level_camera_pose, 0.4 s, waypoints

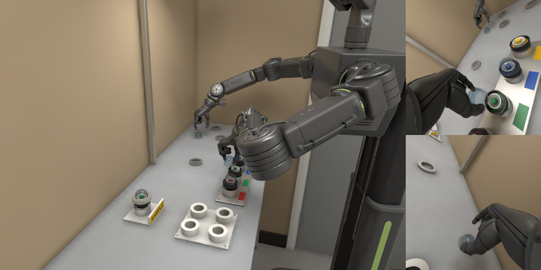R -3 479 1324, 0 100 -1, -91 0 -42, 30, tips 13 10 104, 13 69 106, 6 36 62, -8 34 55, -18 32 50. L 100 447 891, 0 100 0, 70 0 -71, 19, tips 13 -17 104, 13 -61 105, 6 -37 53, -8 -35 48, -18 -35 43. Base. Camera 547, 0 37 93, 100 -1 0
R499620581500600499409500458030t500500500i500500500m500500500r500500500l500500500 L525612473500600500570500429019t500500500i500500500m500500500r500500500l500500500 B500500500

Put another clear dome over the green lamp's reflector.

R495623587500600500407500462030m500501499 L530613474500600500570500428004t501484496i502515496r500499499
